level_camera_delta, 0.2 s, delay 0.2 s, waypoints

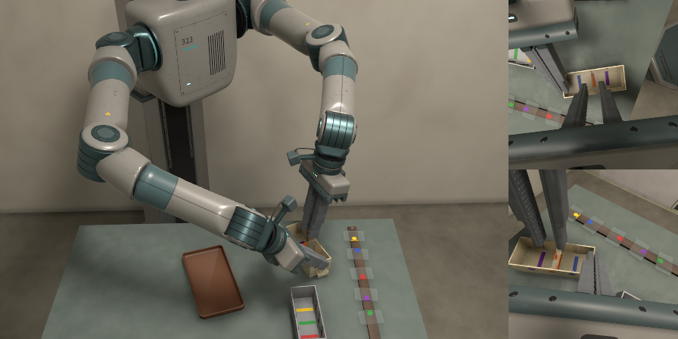R 131 965 937, 64 71 30, 43 0 -90, 1. L 109 922 1004, -19 98 -9, -43 0 90, 21. Camera 1000, -1 60 80, 100 2 0

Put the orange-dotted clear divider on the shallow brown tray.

R501499500499499500499 L494530496500502500500
